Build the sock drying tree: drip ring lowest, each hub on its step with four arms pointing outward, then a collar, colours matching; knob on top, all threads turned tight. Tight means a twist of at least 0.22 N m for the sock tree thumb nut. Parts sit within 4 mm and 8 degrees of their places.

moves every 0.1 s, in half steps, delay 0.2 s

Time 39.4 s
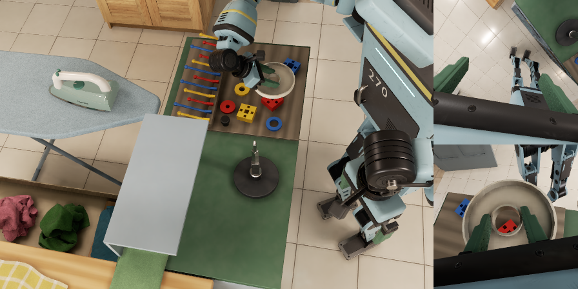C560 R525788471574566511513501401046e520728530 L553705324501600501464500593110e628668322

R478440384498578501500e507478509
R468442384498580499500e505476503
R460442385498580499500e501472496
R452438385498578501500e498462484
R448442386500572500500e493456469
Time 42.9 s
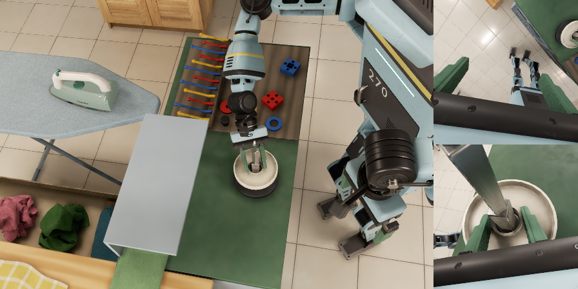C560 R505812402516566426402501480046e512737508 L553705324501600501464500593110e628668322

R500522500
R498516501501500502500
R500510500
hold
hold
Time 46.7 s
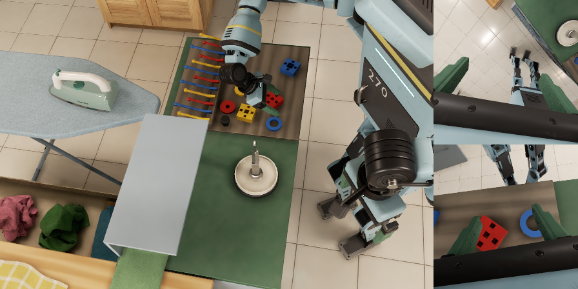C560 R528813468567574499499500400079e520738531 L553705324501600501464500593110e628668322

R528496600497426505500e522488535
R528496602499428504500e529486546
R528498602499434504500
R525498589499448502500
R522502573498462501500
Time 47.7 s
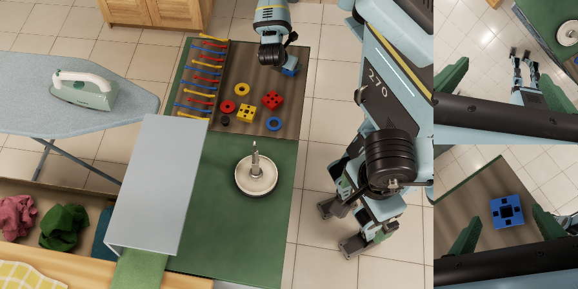C560 R540815512534580550583500444079e535735551 L553705324501600501464500593110e628668322

hold
R500514500
R500530500
R500538500
R498538501498500501500e496520495
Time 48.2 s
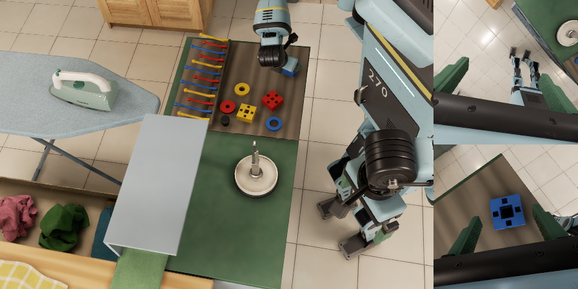C560 R540817512534579551583500444079e534736551 L553705324501600501464500593110e628668322

R500530500e499518496
R500522500e499512496
R500512500
hold
hold
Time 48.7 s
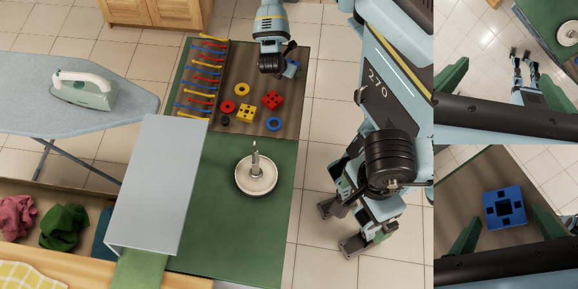C560 R540826512534580550583500444079e533740549 L553705324501600501464500593110e628668322

R500500500501500502460
R500500500501500502460
R500500500500500500460
R500500500499500498460
R500500500500500500490
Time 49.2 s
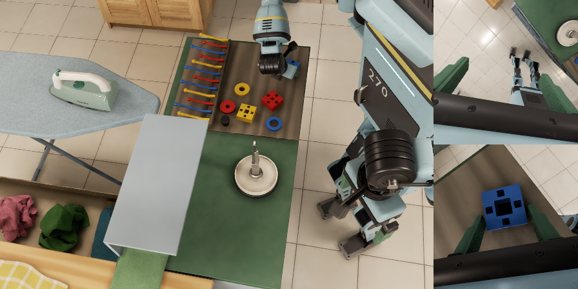C560 R540826512533580550583501444060e533740548 L553705324501600501464500593110e628668322

R500500500500500500490
R500500500500500500490
hold
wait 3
R500478500
R499454496
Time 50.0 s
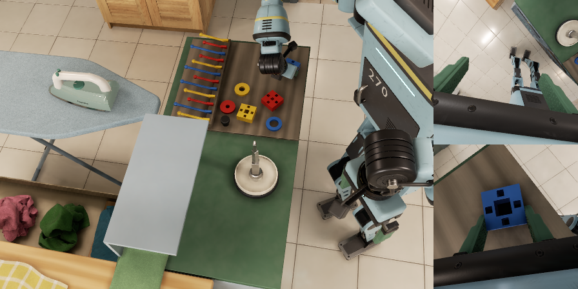C560 R540826512533580550583500444056e533740548 L553705324501600501464500593110e628668322

R491442474500504500500
R483438447502510499500
R471438419502518499500
R465438402500524500500e447476436
R462438394500530500500
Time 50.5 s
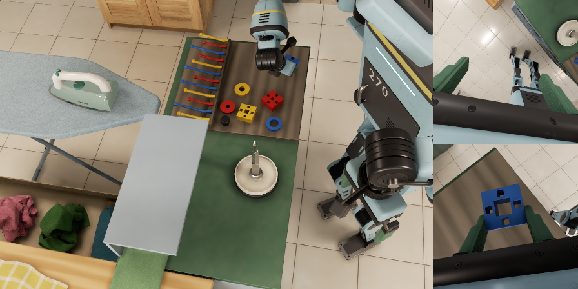C560 R537813504535580549580501440056e532737548 L553705324501600501464500593110e628668322

R464438392500532500500
R464440392500534500500
R464440392500536500500
R461440390499538498500e471474431
R461440390498540501500e475472430
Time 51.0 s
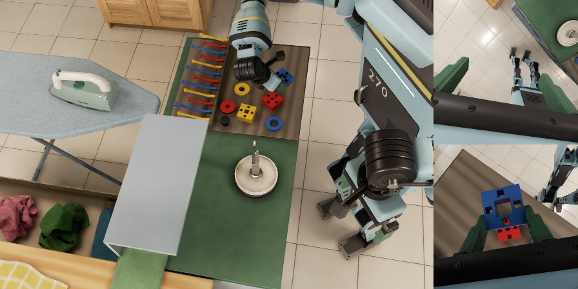C560 R527794472549580535556502417056e517730525 L553705324501600501464500593110e628668322

R461438390498540501500e479476431
R464438392500538500500e482478428
R461440390500538500500e487478425
R461440390500538500500e491478424
R459440391500536500500e494478419
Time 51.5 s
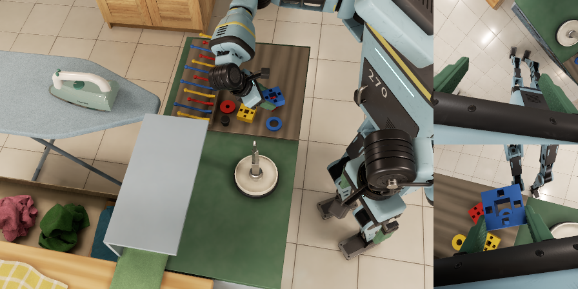C560 R516777441559580515522502403056e511723505 L553705324501600501464500593110e628668322

R460444393500532500500e499480415
R462446400498526501500
R467454410499522502500
R470474423501518502500
R474492437500514500500
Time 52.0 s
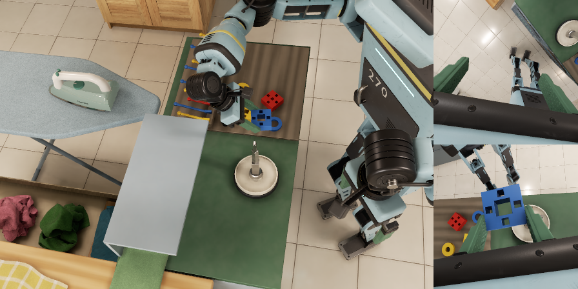C560 R507763415561579499496501400056e511719486 L553705324501600501464500593110e628668322

R484516463
R494528487
R498520499
hold
hold
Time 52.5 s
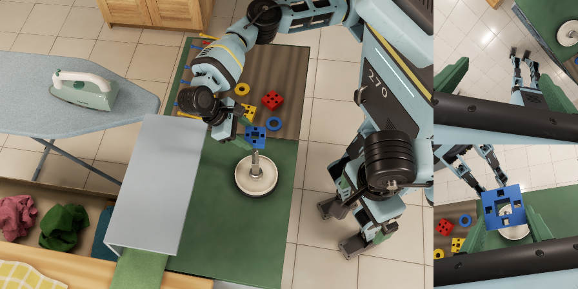C560 R503764403561579494488501401056e513721471 L553705324501600501464500593110e628668322

R500502500
hold
hold
R499522502500502500500
R499544502
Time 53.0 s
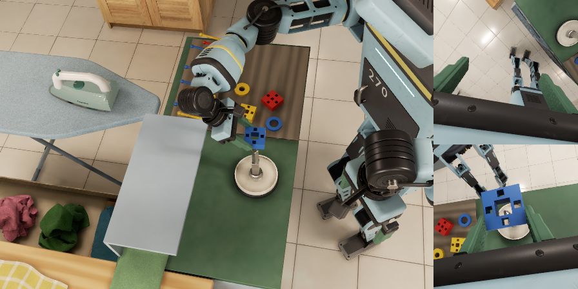C560 R503764403560580494488501401056e513721471 L553705324501600501464500593110e628668322

R499562502e497526503
R500566500e498526501
R500560500e499528498
R500554500e499528496
R500560500e501530496
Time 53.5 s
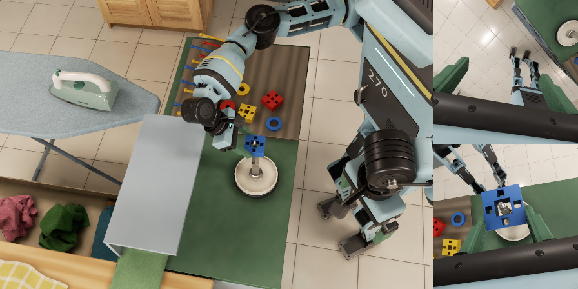C560 R502778404560579493487501401056e513727471 L553705324501600501464500593110e628668322

R500570500
R498562501
R500550500
R500538500
R500526500
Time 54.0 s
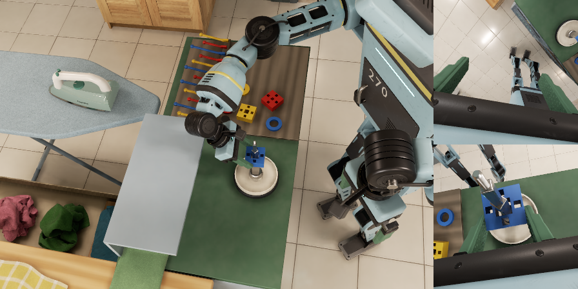C560 R502796404561579493487501401056e513737469 L553705324501600501464500593110e628668322

R500514500
R500504500
hold
hold
R500520500
R500542500
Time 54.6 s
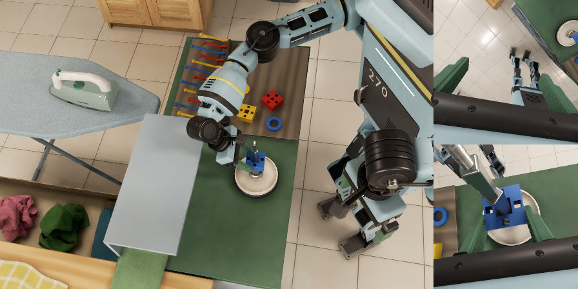C560 R502799404560579493487501401056e514739469 L553705324501600501464500593110e628668322

R500558500
R500558500
R500550500
R500534500
R500516500
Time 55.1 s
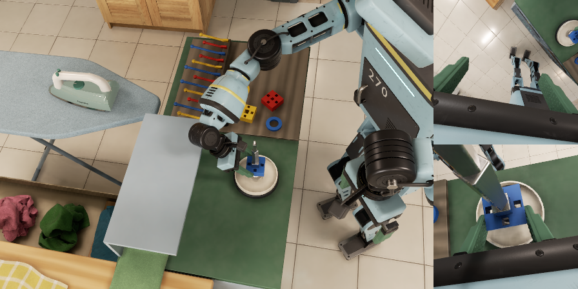C560 R502810404561579493487501401056e515746466 L553705324501600501464500593110e628668322

hold
R500502500
Re499494496
hold
hold
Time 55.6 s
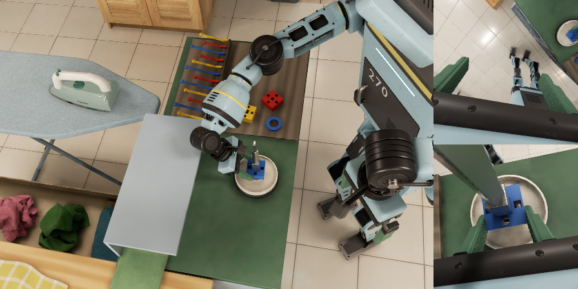C560 R502815404561579493487501401056e516749464 L553705324501600501464500593110e628668322

R500502500500500500513
R498500501
hold
R500498500
hold
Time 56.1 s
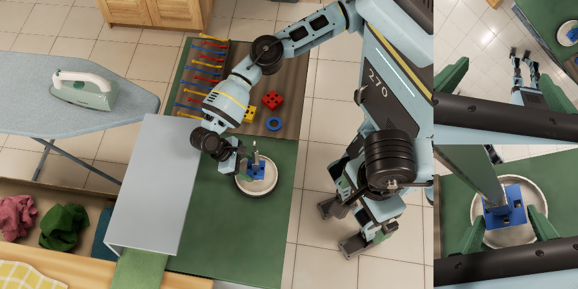C560 R502815404561579493487501401069e516748464 L553705324501600501464500593110e628668322

hold
hold
hold
R486482502
R475466507
R473460528501500502500
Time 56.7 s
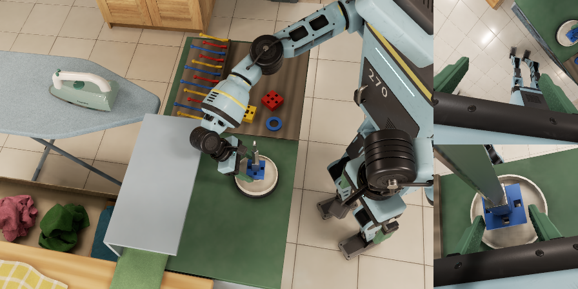C560 R501813404561579493487501401069e516748464 L553705324501600501464500593110e628668322

R478466554
R489480580504502505500
R505498594506502507500e475468613
R513506606507502509460e483466619
R511506615507502511460e494470622
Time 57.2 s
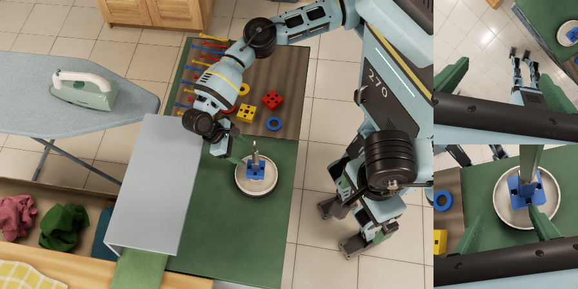C560 R497807420557582495486503401069e511740482 L553705324501600501464500593110e628668322

R507506625508502512460e506472621
R500506627508502514473e514474612
R487508626510502514500e521480598
R476510625512502513500e523486585
R463506620510502514500e524486572
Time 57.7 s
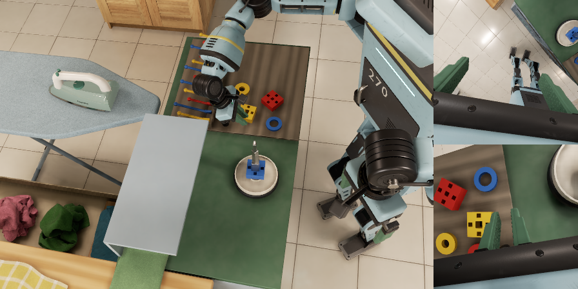C560 R498808450547588499484507402018e512734509 L553705324501600501464500593110e628668322

R450508618510502514500e522490558
R438508615512502513500e518496541
R428506607512502513500e511498526
R426506599510502514500e506500513
R428508593510502512500
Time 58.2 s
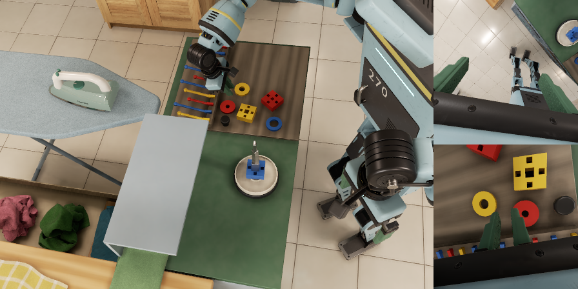C560 R482811485534594507479515403018e518731528 L553705324501600501464500593110e628668322

R433504581507502511500
R444506569506500507500
R459510553505500505500
R476516534
R488516518
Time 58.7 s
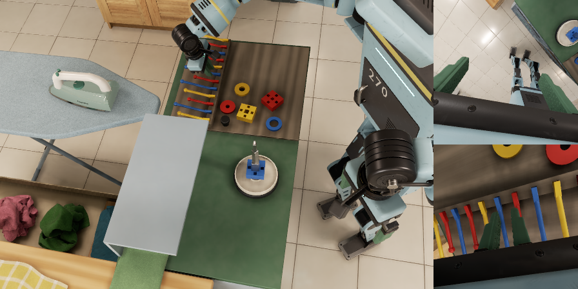C560 R467812505527595512477519405018e518733528 L553705324501600501464500593110e628668322

R496508507
hold
hold
R504518501501500502500
R507536502
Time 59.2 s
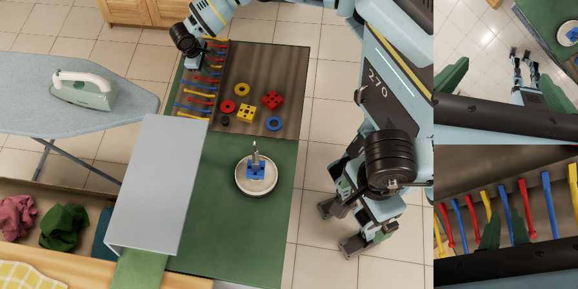C560 R465815509527595513477519405018e518735527 L553705324501600501464500593110e628668322

R509538504
R507528502e499506498
R505516503
hold
hold
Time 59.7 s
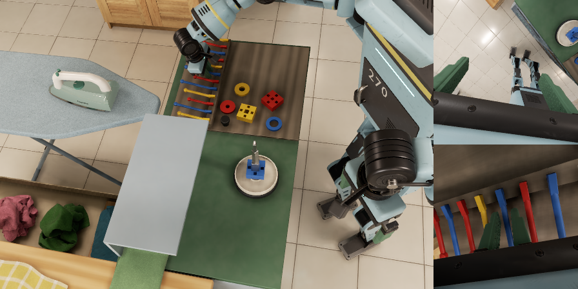C560 R466822509526596513476519405018e518738527 L553705324501600501464500593110e628668322

R500500500500500500482
hold
hold
hold
hold
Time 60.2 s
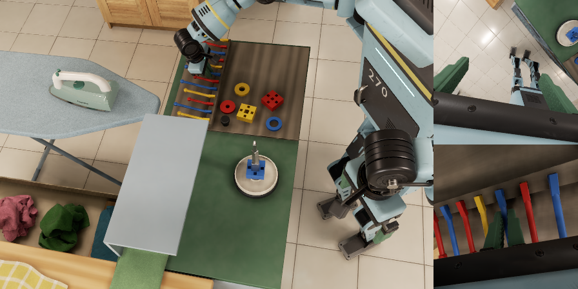C560 R466823509526596513476519405007e518738527 L553705324501600501464500593110e628668322

hold
R500488500
R500476500
R500464500
R499458498
R500446492500496500500
R499436480500490500500
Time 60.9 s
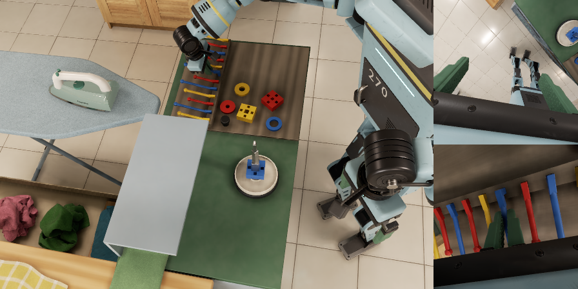C560 R466817509526596513476519405007e519734529 L553705324501600501464500593110e628668322

R497430451500480500500
R495432422500470500500e485462467
R495440398500460500500e477464446
R493450386500454500500e476472434
R492456382500452500500e477478425
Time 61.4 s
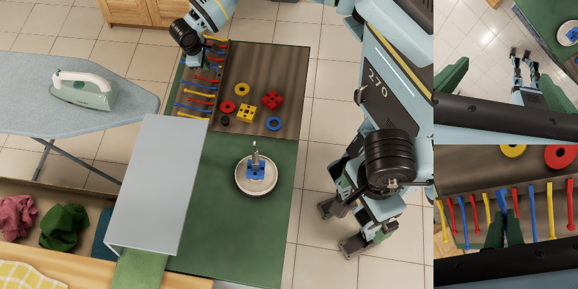C560 R466799497522596517494519402007e517725524 L553705324501600501464500593110e628668322

R492460382500448500500e480480420
R496460381501446502500e484480419
R502460381499444502500e488480420
R511458381498442501500e495478422
R519458383500442500500e498478424
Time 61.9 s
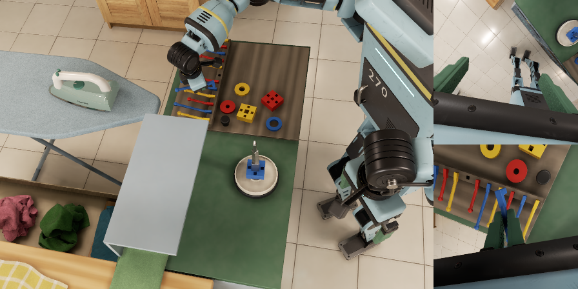C560 R464789467512596526536520409007e512721506 L553705324501600501464500593110e628668322

R528460384500444500500e501478427
R535460385498446501500e506478432
R541456387498448501500e511476435
R551458391498450501500e513476436
R560462394498454501500e516478438
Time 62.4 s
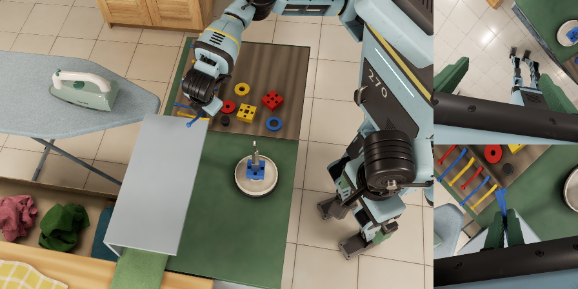C560 R472776432496596527581519445007e513713482 L553705324501600501464500593110e628668322

R563460398498458501500e520478436
R567466398500468500500e526482429
R572482399500478500500e528492420
R572506399500488500500e531506417
R564534408e530524419
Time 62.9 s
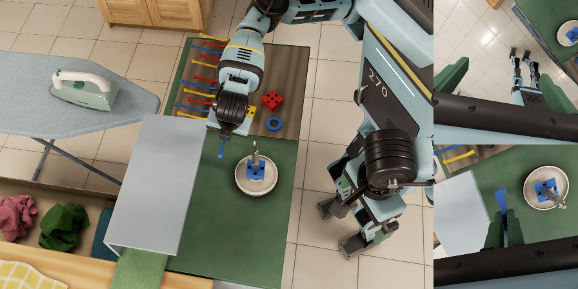C560 R489766404486596523596519479007e519708463 L553705324501600501464500593110e628668322

R545574436e517542441
R524604466e506556467
R508612490e498560484
R500604500e496554493
R502592506e495548497
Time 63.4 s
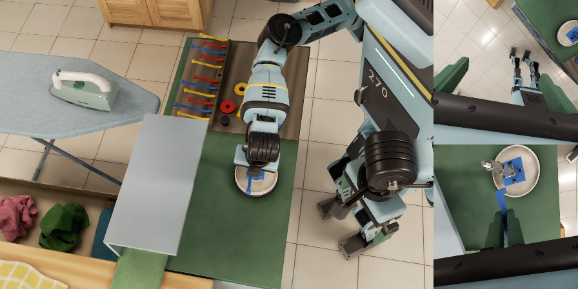C560 R502781386485596523596519482007e523717449 L553705324501600501464500593110e628668322

R502572508
R502548514
R503530520
R500514516
hold
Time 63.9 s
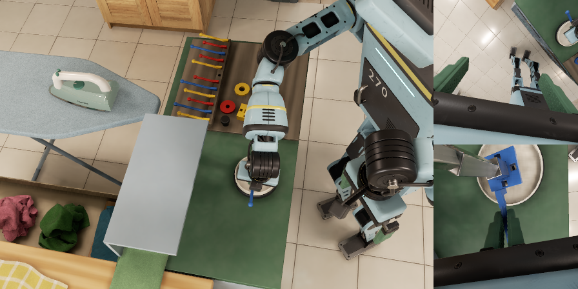C560 R502803388485596523596519482007e521729450 L553705324501600501464500593110e628668322

hold
hold
R502506499
R501514502500502500500
R501518502
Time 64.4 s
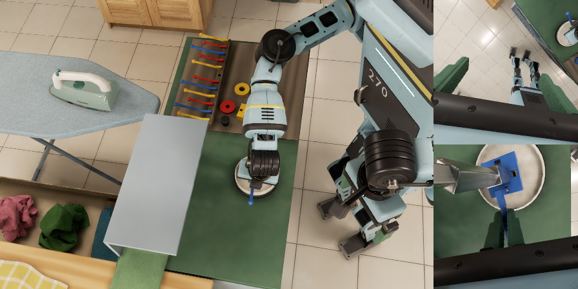C560 R502804390485596523596519482007e521730451 L553705324501600501464500593110e628668322

R500516500
R500510500
R500504500
hold
hold
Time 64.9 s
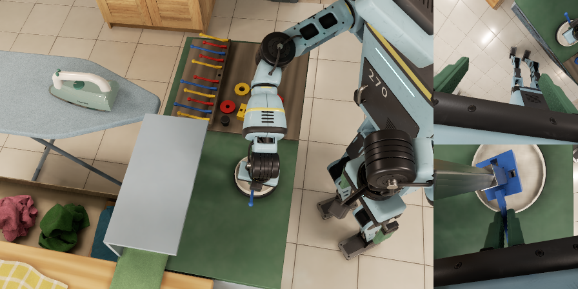C560 R502808390485596523596519481007e521732450 L553705324501600501464500593110e628668322

R499508498
R501516496500498500500
R501518498
R500514500
R500508500
hold
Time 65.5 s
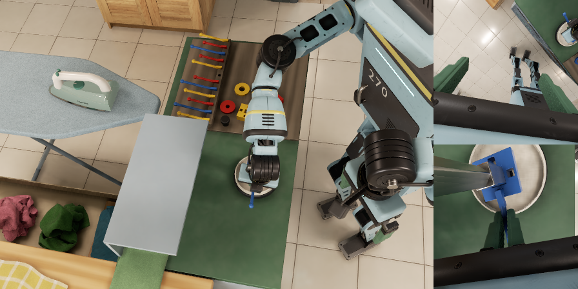C560 R503811390485596523596519482007e521733450 L553705324501600501464500593110e628668322

hold
R500502500500500500515
R502500499
hold
hold
hold
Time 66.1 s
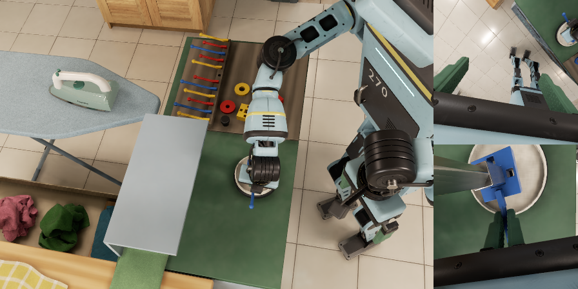C560 R503811390485596524596520482007e522734449 L553705324501600501464500593110e628668322

R499500498
hold
hold
hold
R503478497
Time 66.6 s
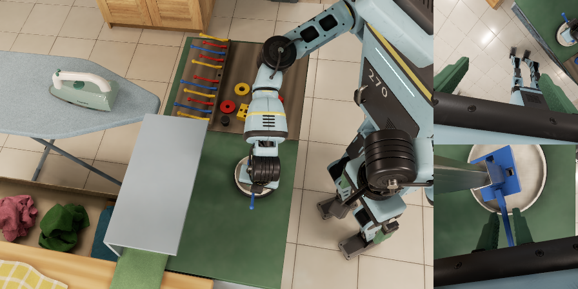C560 R503811389485596523596520482022e522734449 L553705324501600501464500593110e628668322

R504454493500502500500e501468498
R496432501500510500500e499456504
R483426519502522499500e492458517
R452440551500536500500e482468538
R426462578500548500496e476482554
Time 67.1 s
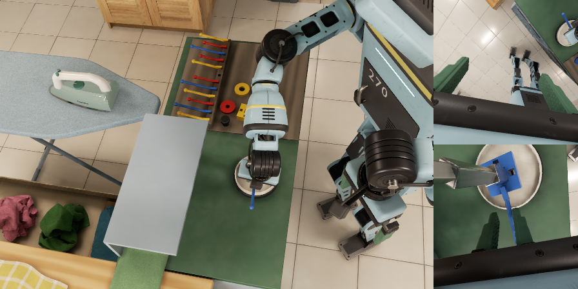C560 R502800389486596524595520477022e521728450 L553705324501600501464500593110e628668322

R413470590502556499500e476490556
R416480594501562498500e479500551
R418484595502566499500e480504549
R421478599502568499500e484502548
R433482604502570499500e486504554
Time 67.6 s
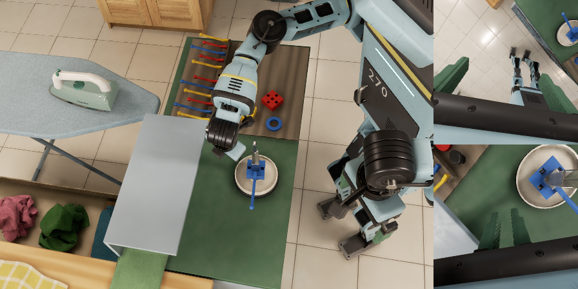C560 R479790414502596528568520429018e515723465 L553705324501600501464500593110e628668322

R441480610500570500500e486500562
R453480615500568500500e487496572
R462480618499564498500e489494580
R473482621501558498500e493490589
R482482623502552499500e498488598
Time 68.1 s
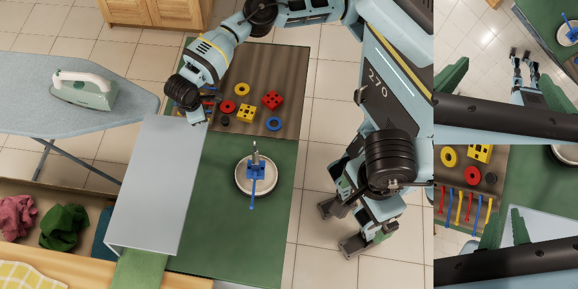C560 R464784444520596521511519402018e511723484 L553705324501600501464500593110e628668322

R491488625500542500500e506490604
R495500626500530500500e513496598
R498528619500516500500e515510585
R498560606e513524569
R499586579
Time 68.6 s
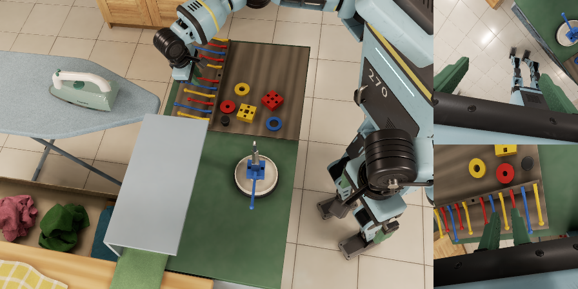C560 R461783475526596513477519405018e512721506 L553705324501600501464500593110e628668322

R500598552
R500590529500500500500
R500580516
R500564506
R501548502
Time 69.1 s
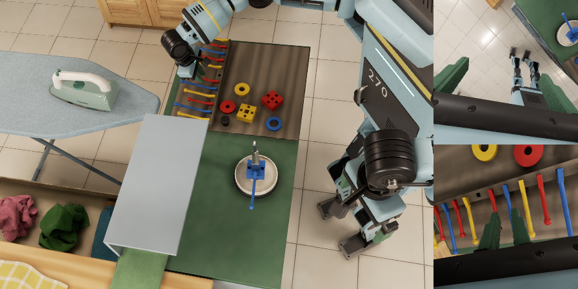C560 R461806491527596513477519405018e514731517 L553705324501600501464500593110e628668322

R500526500
hold
hold
hold
R505518503e500500500
R510534506
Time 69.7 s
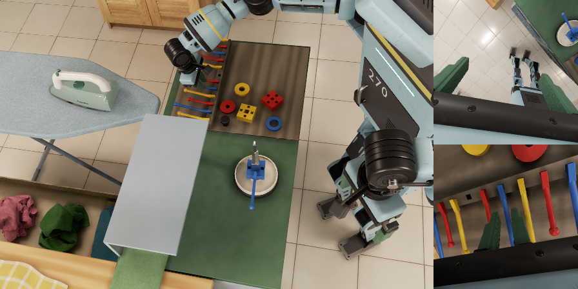C560 R461815492526596513477519405018e513737515 L553705324501600501464500593110e628668322

R509536504
R507528504
R505516503
hold
hold
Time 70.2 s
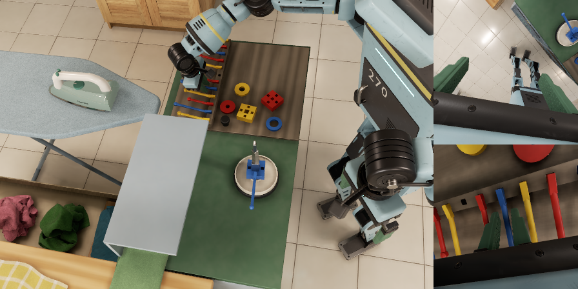C560 R463822493527596513477519405018e514740515 L553705324501600501464500593110e628668322

R500500500500500500482
hold
hold
hold
hold
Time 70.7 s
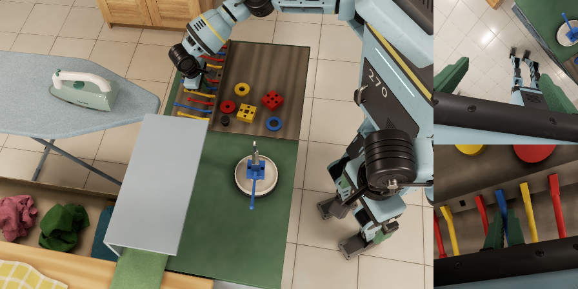C560 R463823493526596513477519405007e514740515 L553705324501600501464500593110e628668322

hold
R500488500
R500476500
R500464500
R502458499
R507446494
R516438481
